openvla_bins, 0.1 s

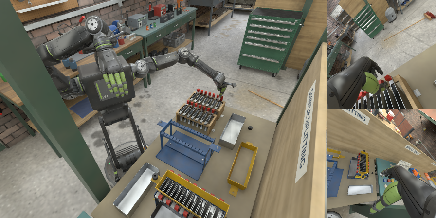R -172 -94 717, 4 74 67, 45 58 -68, 96, tips 15 -12 123, 21 106 124, 4 106 125, -13 107 122, -28 104 102. L 453 -113 1404, 4 74 67, -55 58 -60, 14, tips 15 -26 124, 16 -67 125, 6 -44 74, -10 -40 66, -21 -39 59. Base. Camera 1024, -5 -74 -67

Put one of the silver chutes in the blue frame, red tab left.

128 128 128 128 128 128 255 128 128 128 128 128 128 128 128 128 128 128 128 128 128 128 130 131 132 128 128 128 36 128 128 128 128 128 128 128 128 128 128 128 128 128 128 128 128 128 128
